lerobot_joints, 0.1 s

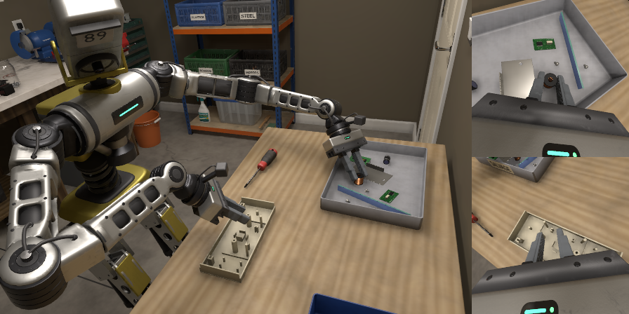R joints 69 49 -83 131 -138 59 51, 426 -60 73, 54 45 -71, 62 -78 -3, 26. L joints 65 40 -65 60 -85 49 -38, 659 240 31, 51 -49 -71, -69 -73 0, 24. Torso joints 388. Base. Camera 719 -639 622, -38 77 -51, 91 39 -10
{"right_j1.pos": 68.8, "right_j2.pos": 49.1, "right_j3.pos": -83.1, "right_j4.pos": 130.6, "right_j5.pos": -138.5, "right_j6.pos": 59.4, "right_j7.pos": 51.0, "right_grip.pos": 23, "left_j1.pos": 64.9, "left_j2.pos": 40.2, "left_j3.pos": -64.7, "left_j4.pos": 59.7, "left_j5.pos": -84.6, "left_j6.pos": 49.1, "left_j7.pos": -37.8, "left_grip.pos": 22, "t1.pos": 388.0, "forward.pos": 0.0, "left.pos": 0.0, "turn_left.pos": 0.0}

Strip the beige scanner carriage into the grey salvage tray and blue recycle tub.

{"right_j1.pos": 67.6, "right_j2.pos": 41.3, "right_j3.pos": -82.2, "right_j4.pos": 130.8, "right_j5.pos": -144.8, "right_j6.pos": 72.4, "right_j7.pos": 63.3, "right_grip.pos": 23, "left_j1.pos": 64.9, "left_j2.pos": 40.2, "left_j3.pos": -64.7, "left_j4.pos": 59.7, "left_j5.pos": -84.6, "left_j6.pos": 49.1, "left_j7.pos": -37.9, "left_grip.pos": 0, "t1.pos": 388.0, "forward.pos": 0.0, "left.pos": 0.0, "turn_left.pos": 0.0}
